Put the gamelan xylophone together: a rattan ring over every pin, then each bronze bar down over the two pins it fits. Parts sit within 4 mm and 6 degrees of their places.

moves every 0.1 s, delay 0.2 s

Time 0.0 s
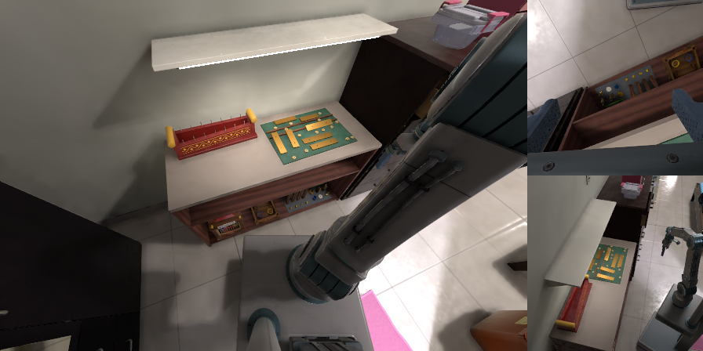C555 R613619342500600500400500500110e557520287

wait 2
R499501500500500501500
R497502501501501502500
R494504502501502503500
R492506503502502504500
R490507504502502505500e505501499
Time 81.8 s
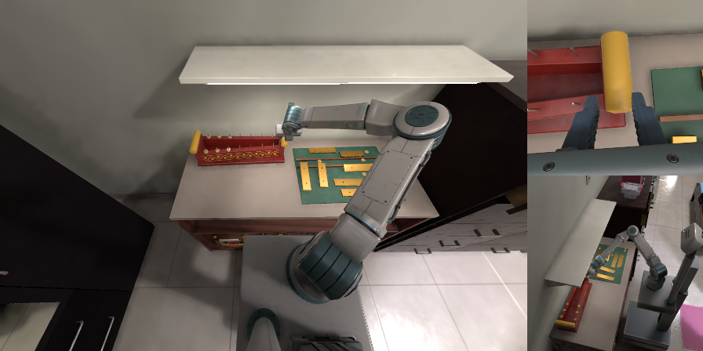C555 R529653413497586550600501505032e595569332

R554506485e529501464
R554508485e527503465
R554510485e525505465
R554511485e522506466
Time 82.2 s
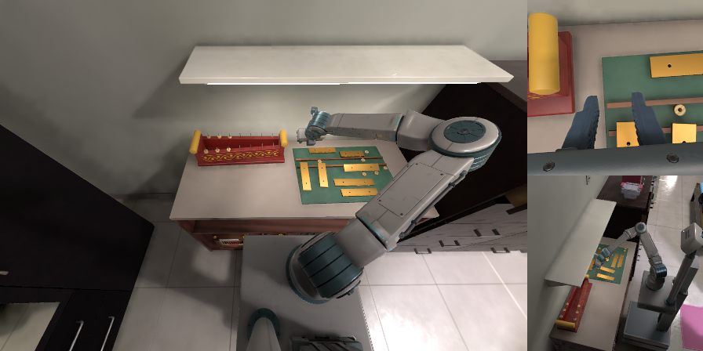C555 R553654407497587550600500505032e609569317

R554512485e520507466
R554511485e518508467
R554511485e517510468
R554512485e516512469
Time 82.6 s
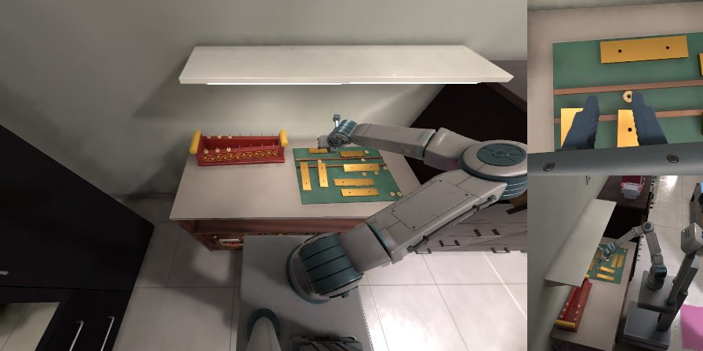C555 R576659401497587550600500505032e618571302

R554512485e514513470
R554511485e513515472
R554511485e512517473
R554512485e511519475
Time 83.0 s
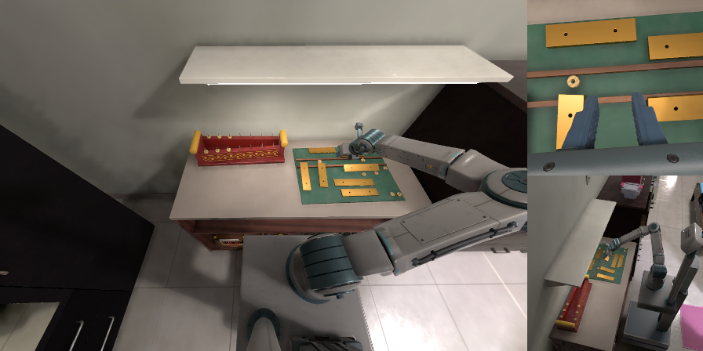C555 R599664395497587550600500505032e625576289

R552515486e510522478
R549519487e509525483
R538523489e508526487
R522524493
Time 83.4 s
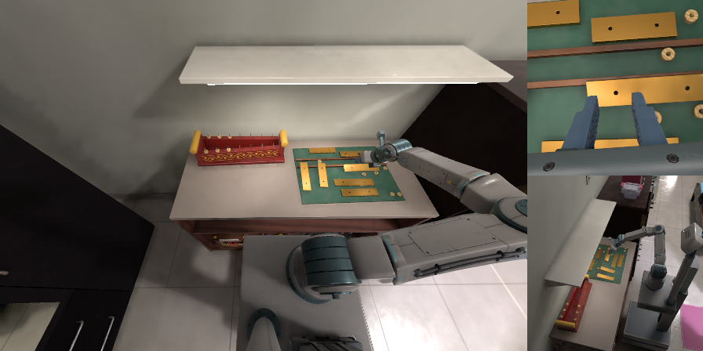C555 R622669389497587550600500505032e630585278

R509519498
R502509500
hold
hold
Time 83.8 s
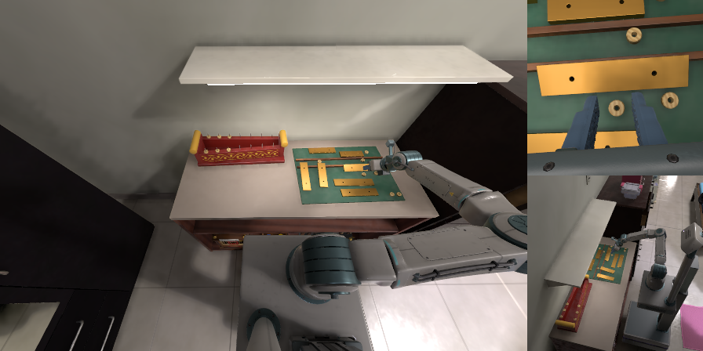C555 R633679386497587550600501506032e633594275

hold
R499509501
R498517501
R499519500
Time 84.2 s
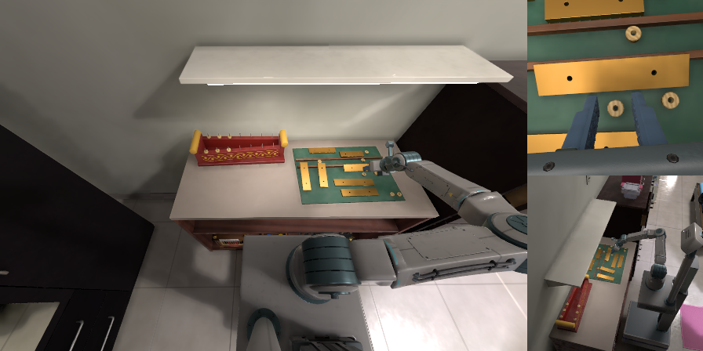C555 R633679386497587550600500505032e633594275

R500516500
R500515500
R499514500
R500508499
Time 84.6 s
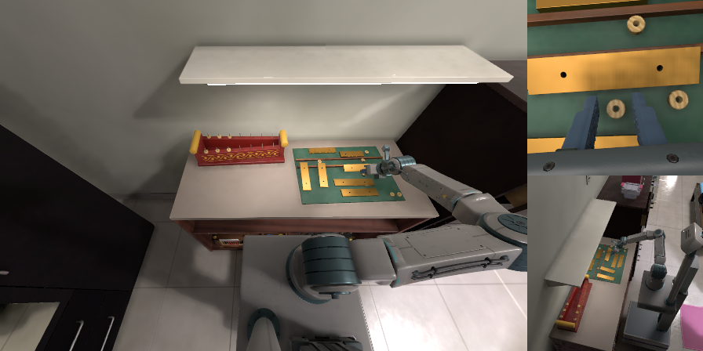C555 R632686386497587550600500505032e633597277

R500502500
R500500500
hold
R499500500500500500485
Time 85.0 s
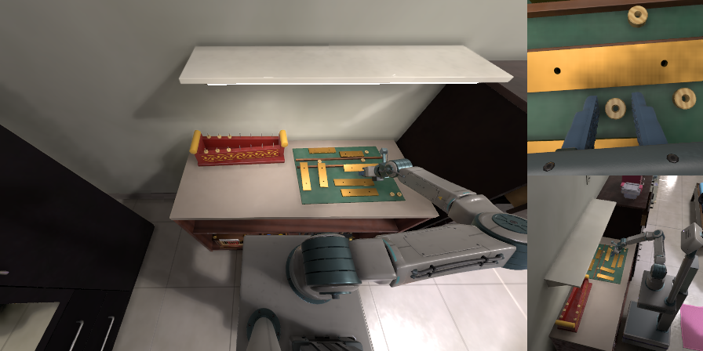C555 R632690386497587550600500505032e634599278

hold
hold
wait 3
R500488500
R499475500e499489493
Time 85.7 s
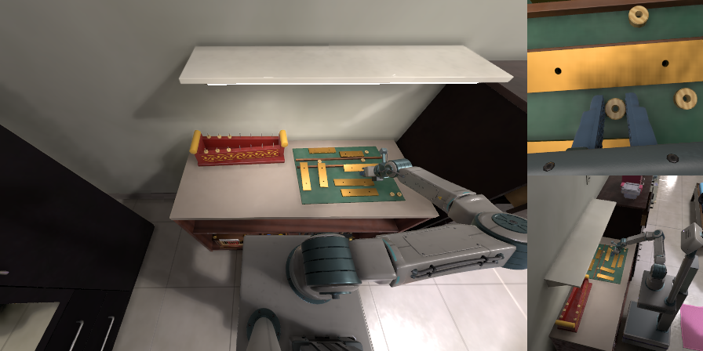C555 R632690386497587550600500505020e633599278

R494462501
R487457501
R472462504
R458472506
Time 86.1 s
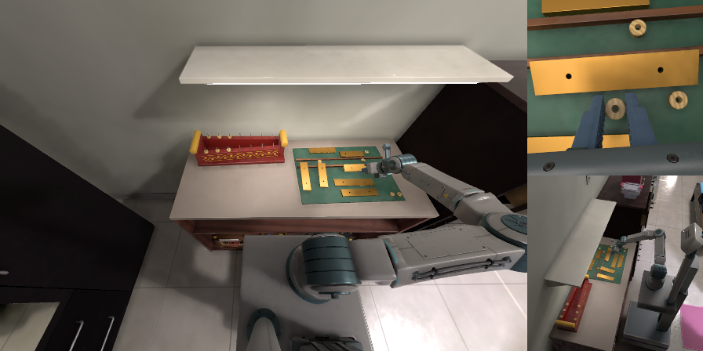C555 R631681386497587550600500505020e633594276

R450481508e490473515
R448487507e490478517
R447489507e490481519
R447489507e489482521
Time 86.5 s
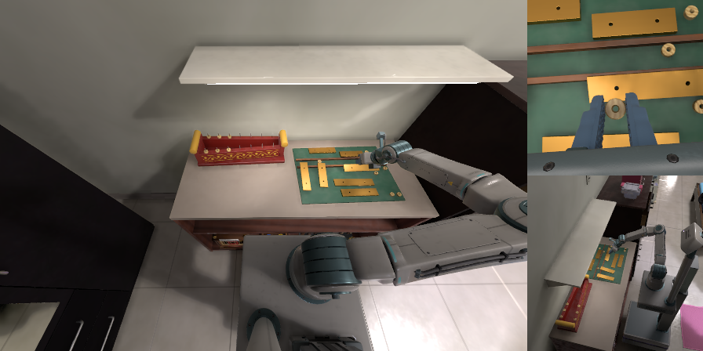C555 R616668388497587550600500505020e629581279

R447489507e488484523
R447489507e488487524
R447488507e487488526
R447488507e486490528
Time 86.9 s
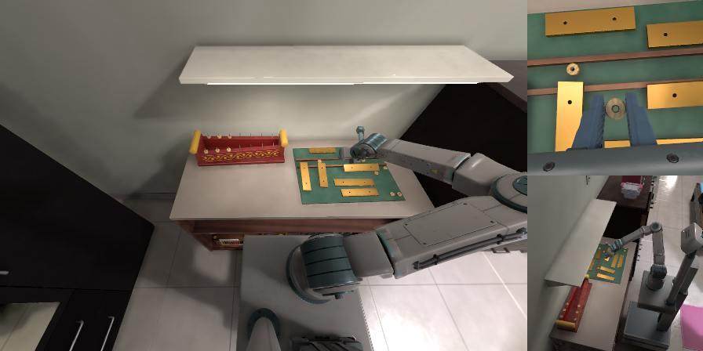C555 R593663391498587550600500505020e624573288

R447489507e485491529
R447489507e483492530
R448490507e481493532
R447491507e479495533
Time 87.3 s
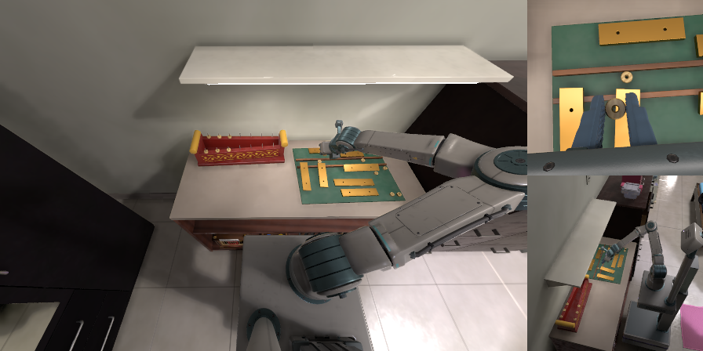C555 R571658393498587550600500505020e618568299

R447493508e477497535
R446494508e475498536
R446496507e472499536
R446498507e470501536
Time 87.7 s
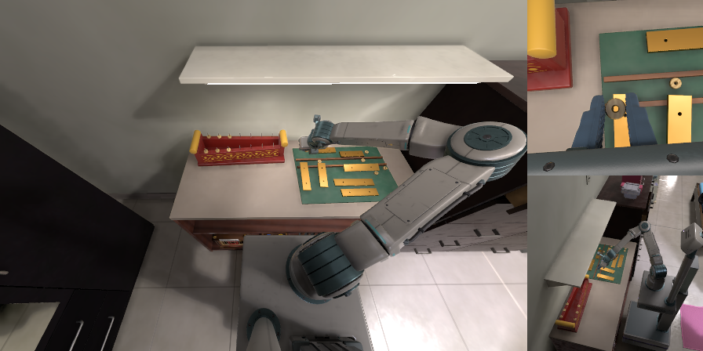C555 R548654396498587550600500505020e609566313

R446499507e468503536
R446500508e466504535
R446500507e463505533
R446500507e462506530
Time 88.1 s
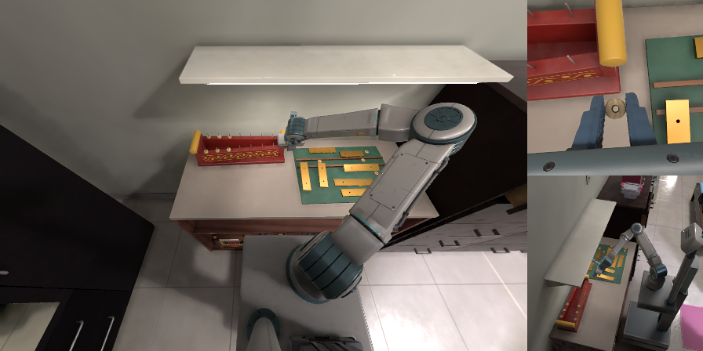C555 R526653399498587550600500505020e596566329

R447500507e460507528
R447500507e459507526
R446499507e457508524
R446500507e456509522
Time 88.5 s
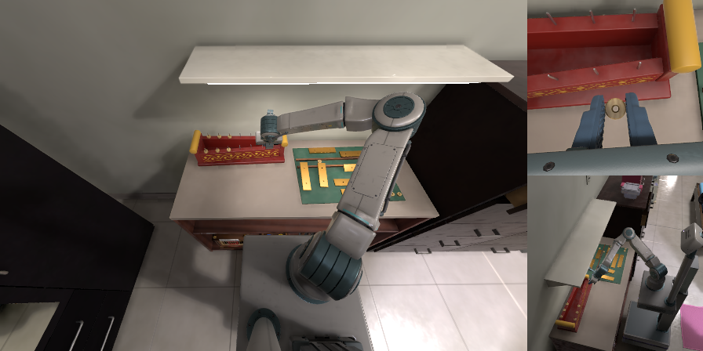C555 R503653402498587549600499505020e580569342

R448503507501500501500e456511519
R452507506e458514517
R466512504
R480513503500500500500
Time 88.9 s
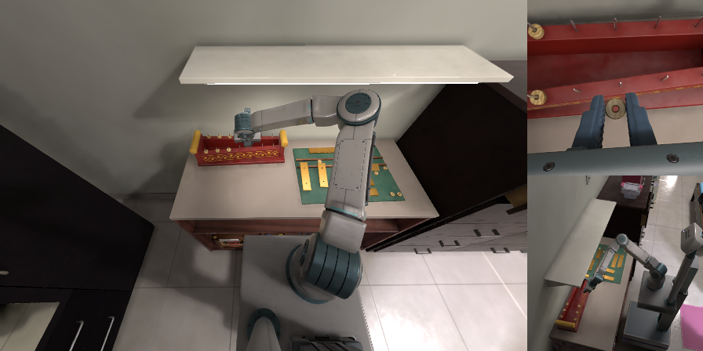C555 R480654404498587550600500505020e561573351

R492509501
hold
R500500500
hold
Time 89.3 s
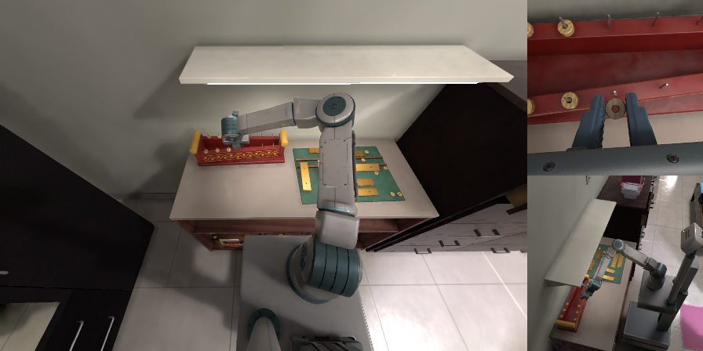C555 R470658406498587550600500505020e551577355

R501500501
R501501506
R500503512
R500507512
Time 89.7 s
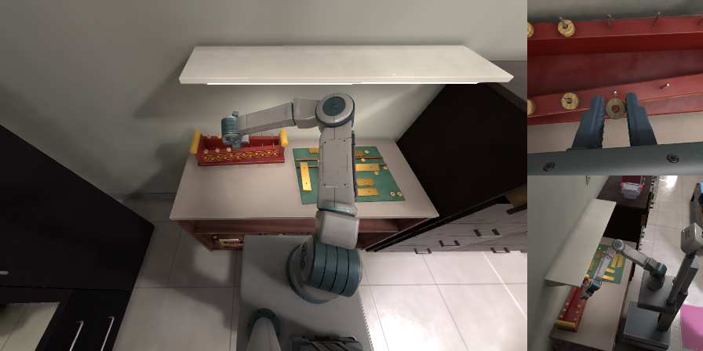C555 R470659406498587550600500505020e551577355

R500509508
R500510504
R500511501
R500512500
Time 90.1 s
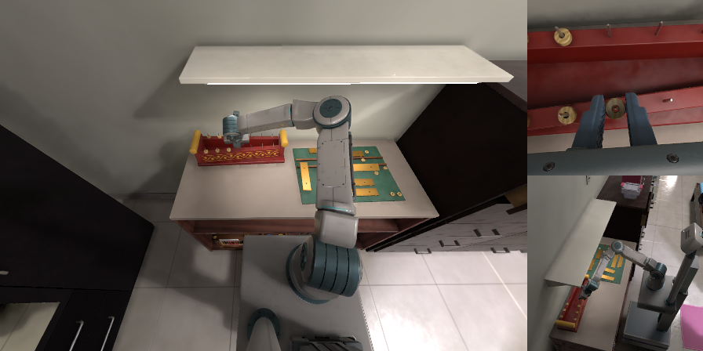C555 R470662410498587550600500505020e550580356

R500512500
R500512500
R501511500
R501507500
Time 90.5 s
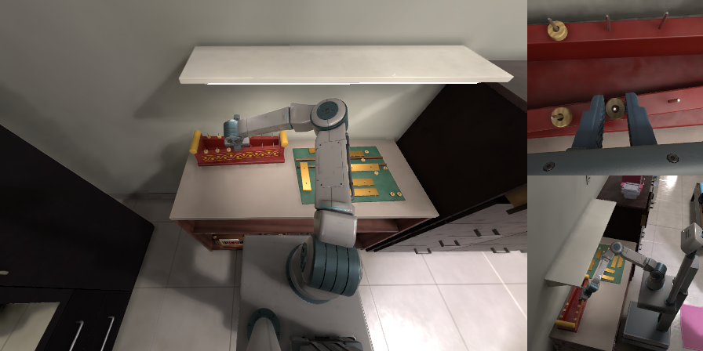C555 R469667410498587550600500505020e549582357

hold
R500500500
hold
R500500500500500500512
hold
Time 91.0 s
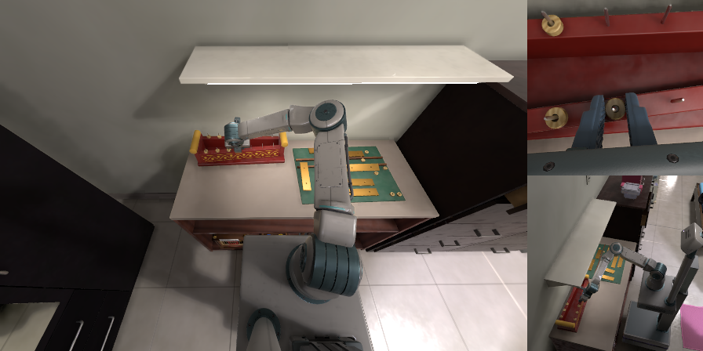C555 R470669410498587550600500505020e549584358

hold
hold
R500498500
R500488500e503495498
R502476499e506489496
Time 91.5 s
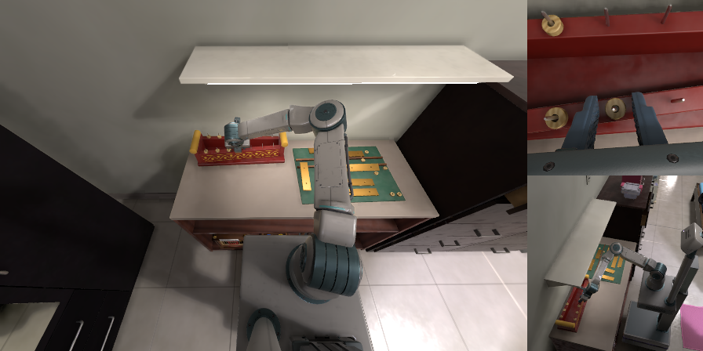C555 R470669410498587550600500505032e549584358

R511465498e514480491
R522462497e523475487
R537472495e535478484
R549486494e543483482
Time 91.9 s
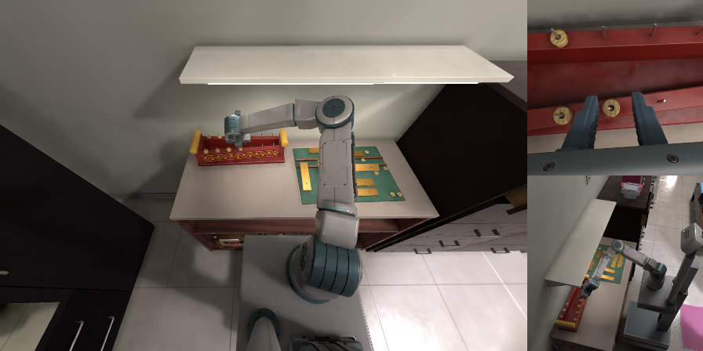C555 R473658410498587550600500505032e552579356

R555497493e546488480
R555499492e546490478
R555500492e544492476
R556500492e543492473
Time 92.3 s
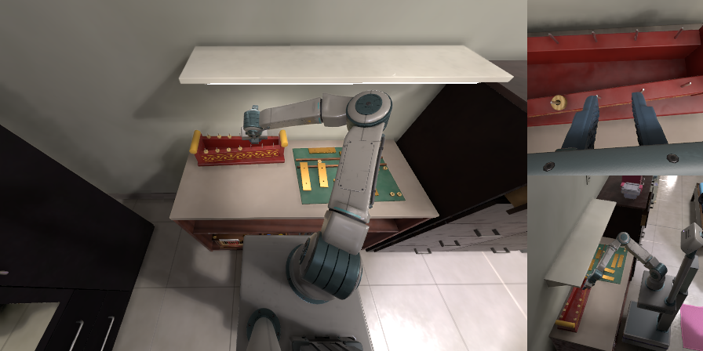C555 R493653407498587550600500505032e569572348

R556501492e541494471
R555501492e539495469
R555500493e536495467
R555500493e534496466
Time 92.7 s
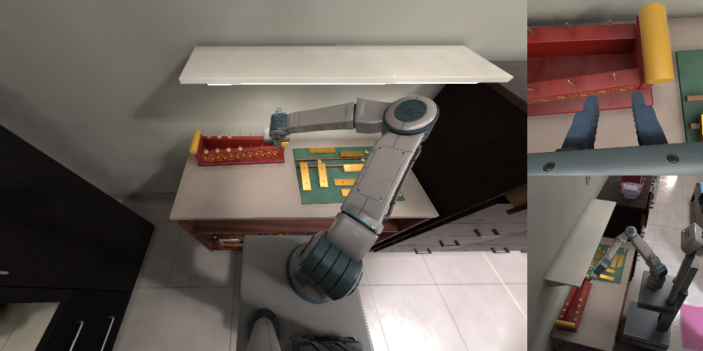C555 R517653404497587550600500505032e587568337

R555501492e533498465
R555502492e530500465
R555504492e527501465
R555506493e525503465
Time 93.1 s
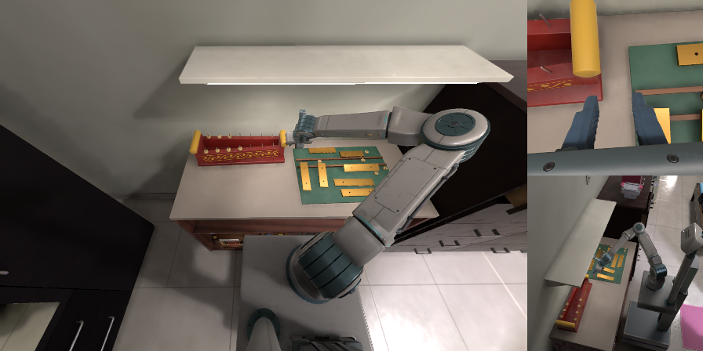C555 R537653402497587550600500505032e602567323

R555507493e523505466
R555508492e521506467
R555509492e519507469
R554510493e518509470
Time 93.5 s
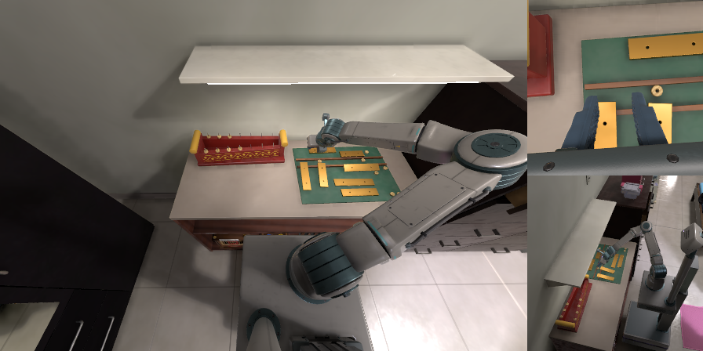C555 R563655398497587550600500505032e614568308

R554510493e516511472
R555510492e514512473
R555510492e513513474
R554510492e513515475
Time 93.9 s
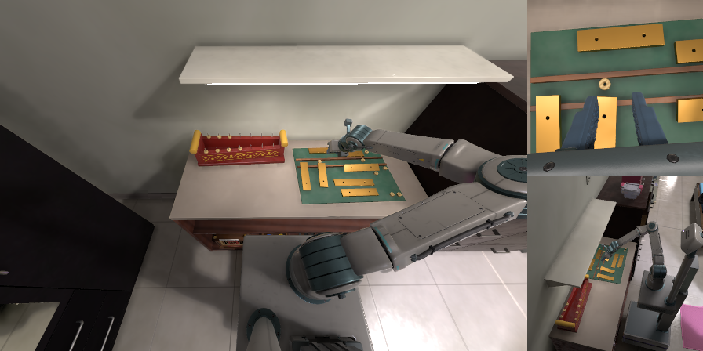C555 R586660396497587550600500505032e622572295

R554510493500500499500e512517478
R554510492e511519480
R555510492e511523481
R555510492e510524483
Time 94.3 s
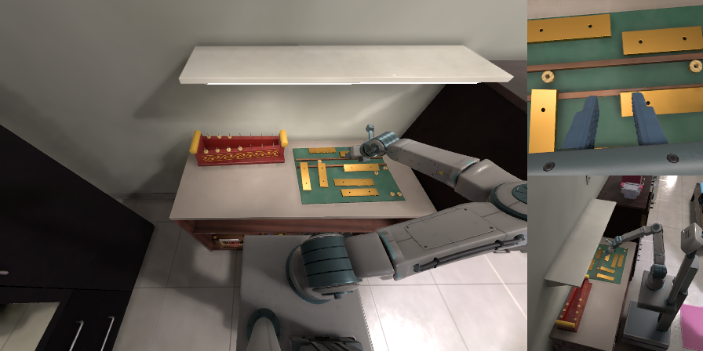C555 R609664393497587550600500505032e627578285

R554510493e509526485
R553511493
R551515493
R545520493
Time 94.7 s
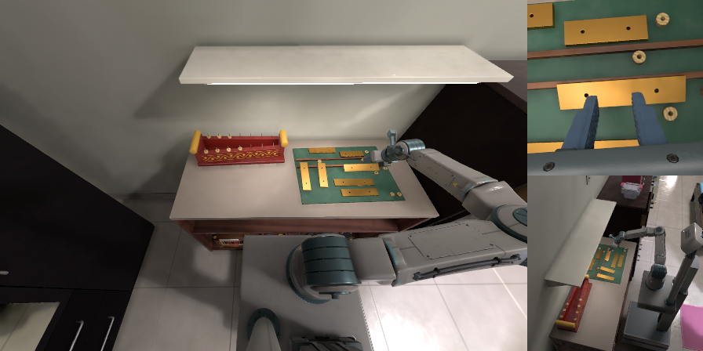C555 R633668390497587550600500505032e632589277

R530523496
R515522498
R504513500
hold
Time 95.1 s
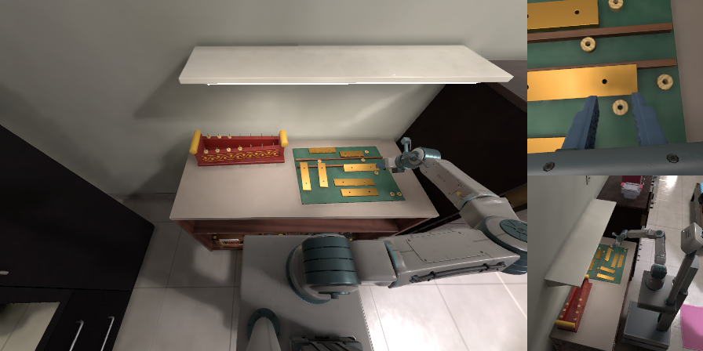C555 R649677388497587550600501505032e634600275

R500500500
hold
R500501500
R499508501
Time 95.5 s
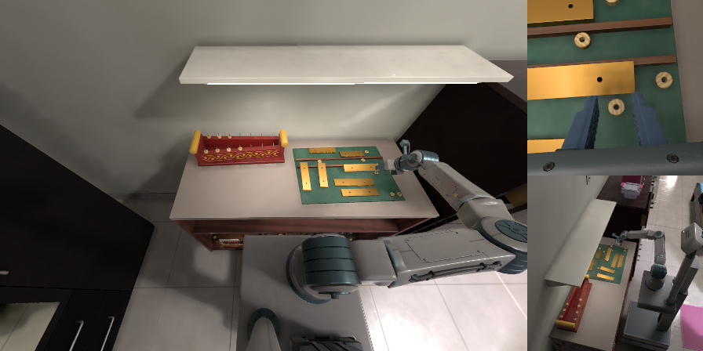C555 R649679388497587550600500505032e634602276

R499515502
R499518502
R500516500
R500515500
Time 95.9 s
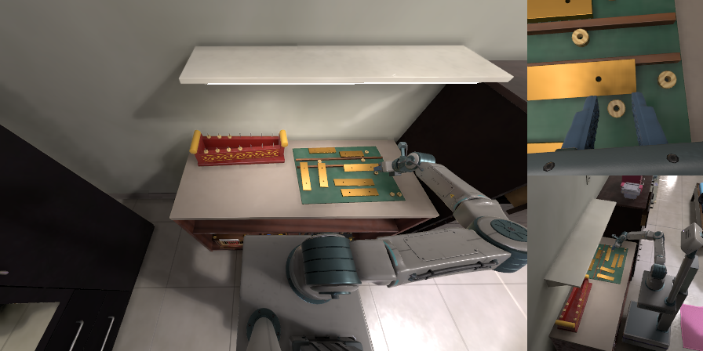C555 R649683388497587550600500505032e634604276

R500513500
R500508500
hold
hold
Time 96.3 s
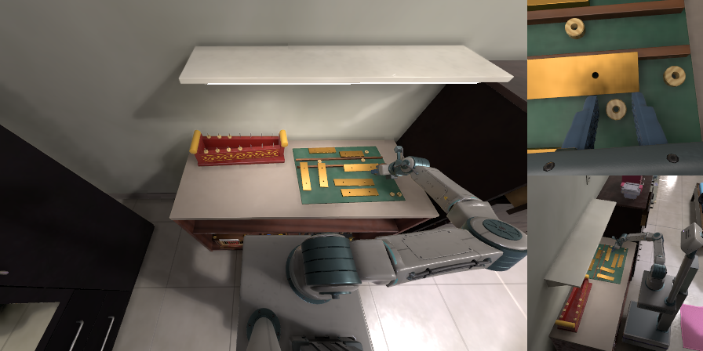C555 R649689388497587550600500505032e634607278

hold
R500500500500500500485
hold
hold
hold
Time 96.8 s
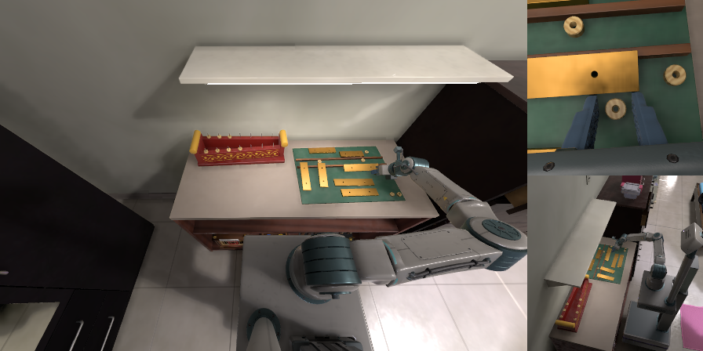C555 R649690388497587550600500505020e634607278

hold
R499500500500500500496
hold
R500500500
hold
R500494500
R500482500e500492497
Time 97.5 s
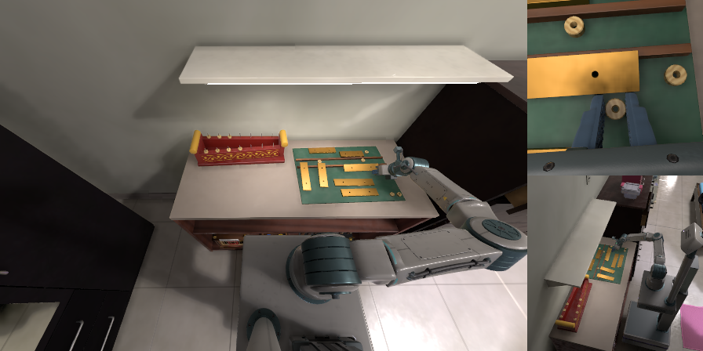C555 R649690388497587550600500505020e634607278

R496467501e499482494
R489456503e498474496
R476458506
R461469510
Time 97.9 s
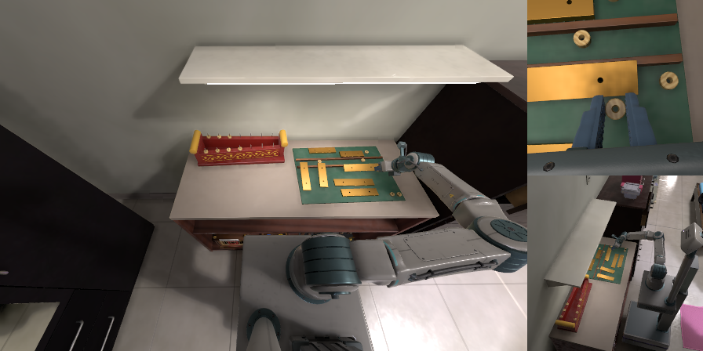C555 R648680388497586550600500505020e634604277

R450481512
R446487513
R445489513e491476518
R445490513e490479521
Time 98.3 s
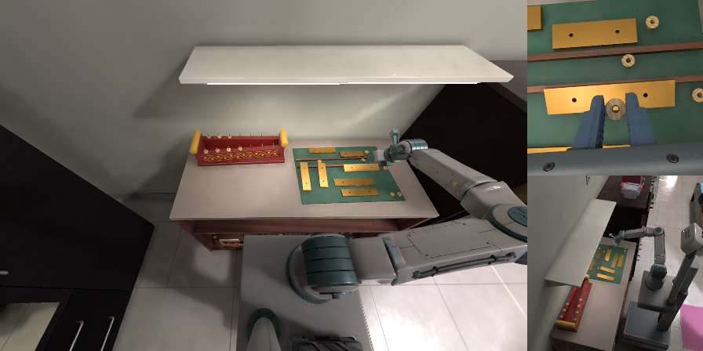C555 R631668392498587550600500505020e632590278

R445490513e489480523
R445490513e487480525
R445490513e486482527
R445490513e485485528
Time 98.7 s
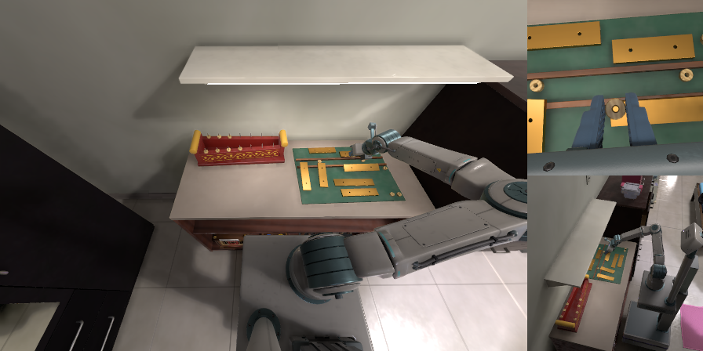C555 R608664397498587550600500505020e627580287

R446490513e484486529
R445490513e483488530
R445490513e482490530
R445490513e480492531
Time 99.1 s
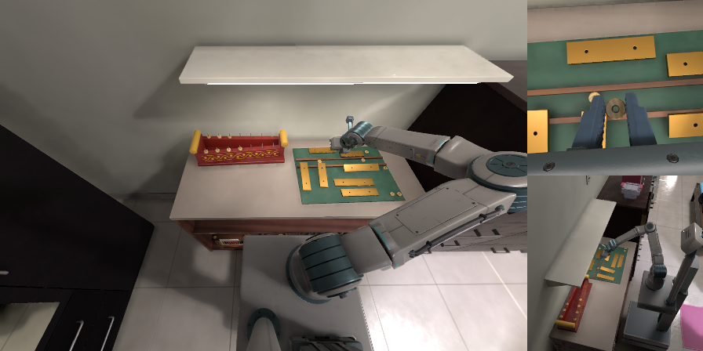C555 R585660403498587550600500505020e621573299

R446491513e478493532
R446491513e476493532
R445492513500500501500e475496533
R445493513e473498533
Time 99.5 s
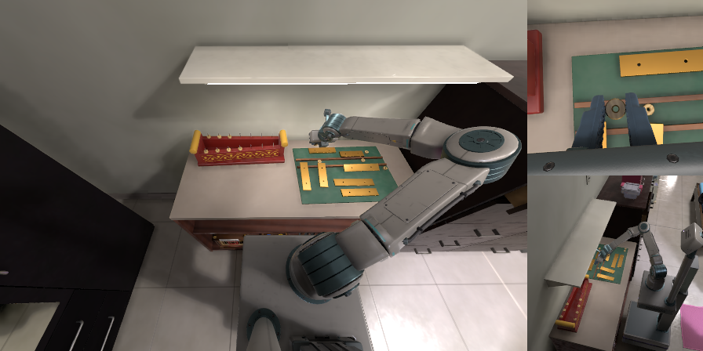C555 R561656408498587550600499505020e612569312

R445495513e471500533
R445497513e468502534
R445499513e467504533
R445500513e465506532
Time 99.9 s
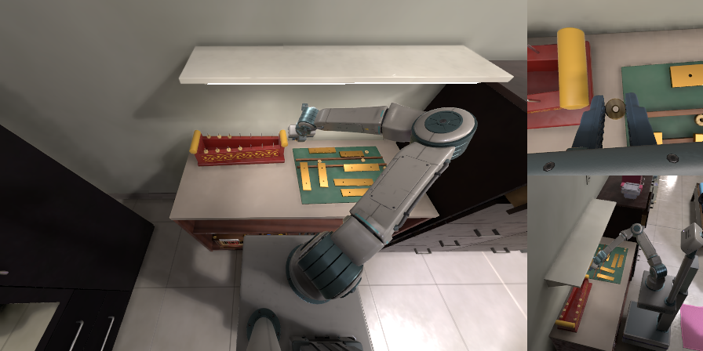C555 R538653413497587550600500505020e600568326

R445500513e463507530
R445499513e461508529
R445499513e459509527
R445500513e457509525
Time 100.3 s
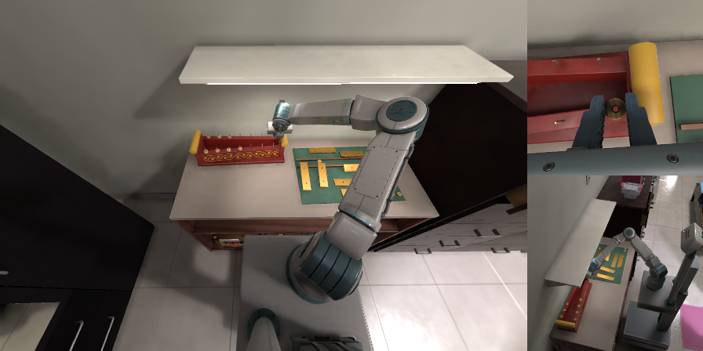C555 R514653418498587549600500505020e585570340

R445500513e456510522
R445499513e454512520
R445501513e454515518
R447505513
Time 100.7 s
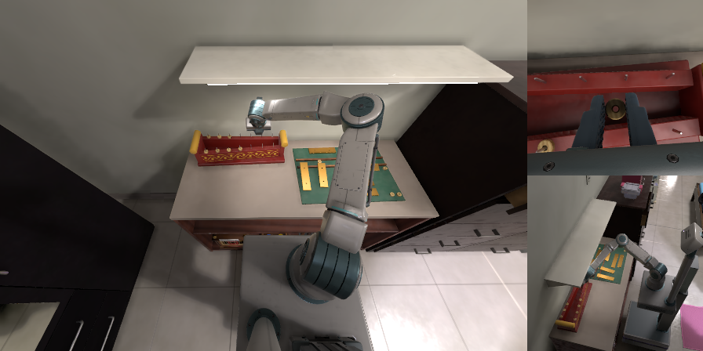C555 R491653424498587549600500505020e567575350

R457509510
R471514506
R486513503
hold
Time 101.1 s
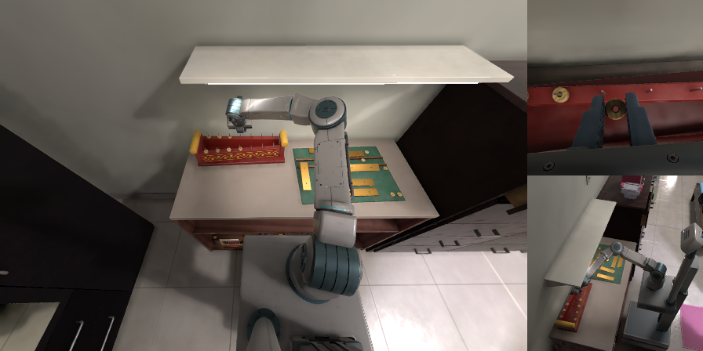C555 R471656428498587549600500505020e548581357

R500501501
hold
R500500500
R500501503
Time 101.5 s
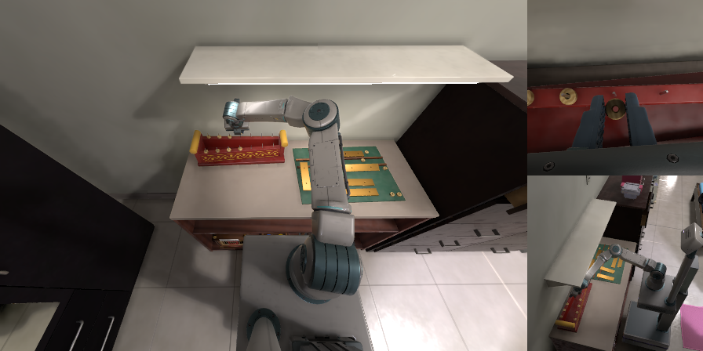C555 R468659429498587550600500505020e544584358

R500502509
R499505512
R499507510
R500509505
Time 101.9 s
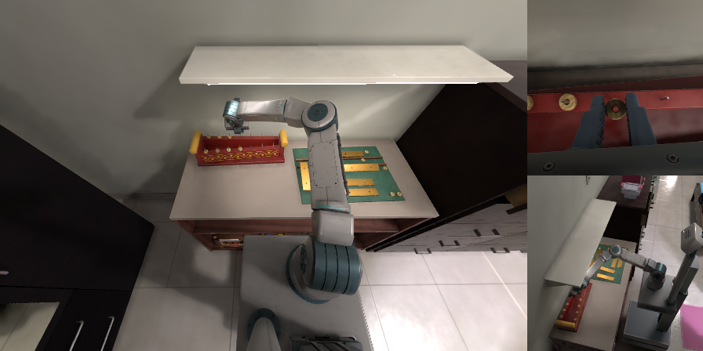C555 R468659431498587550600500505020e543585358

R500511502
R500512500
R500513500
R500512500
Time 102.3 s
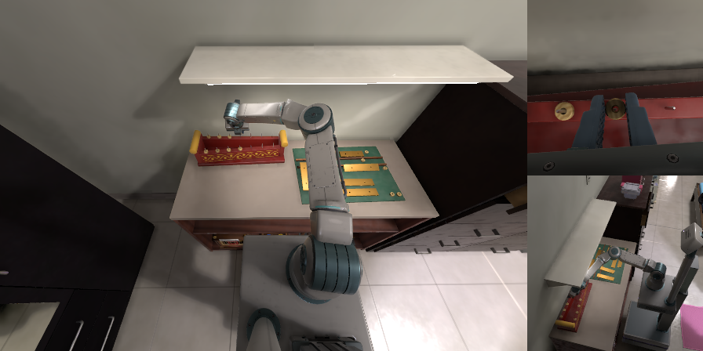C555 R468664433498587549600500505020e541588359

R500512500
R500509500
hold
hold
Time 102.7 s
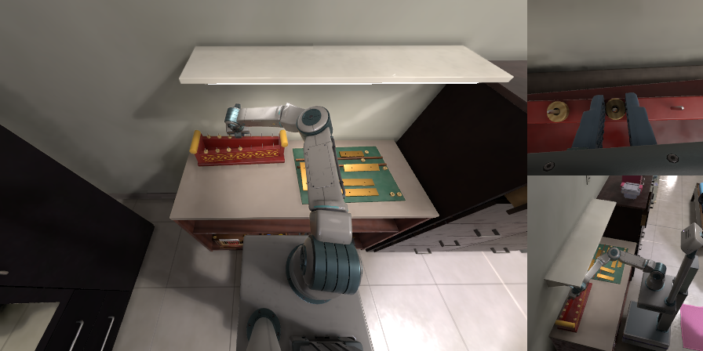C555 R468669433498587550600500505020e541590360

hold
R501500500500500500512
hold
hold
hold
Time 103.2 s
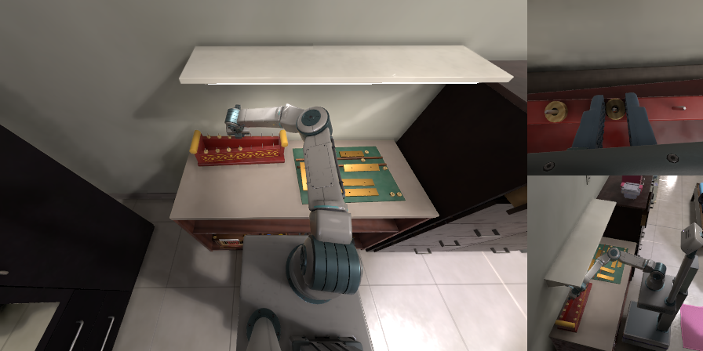C555 R468669433498587550600500505031e541591360

R500493500
R500482500e503493498
R505470500e508486496
R515463499e516480494
